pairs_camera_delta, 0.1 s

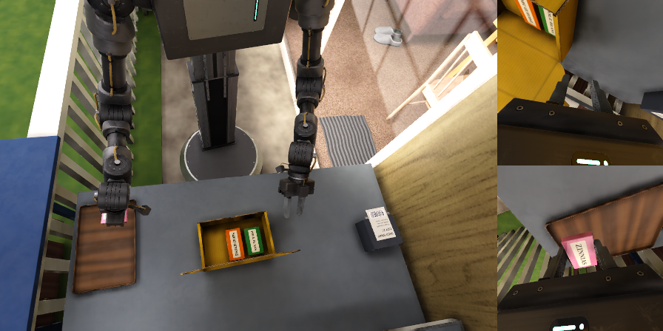R -437 166 896, -35 40 85, 8 91 -40, 51. L 151 162 905, -7 96 28, 91 -5 41, 40. Base. Camera 1023, 8 -40 -91

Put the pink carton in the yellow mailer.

R: position x=+47 y=+16 z=-22 rotation rx=+2.8 ry=-9.9 rz=-16.8 grip=-2 | L: position x=+1 y=+1 z=+0 rotation rx=+0.1 ry=-0.1 rz=+0.0 | base forward=+0 left=+0 turn_left=+0.0
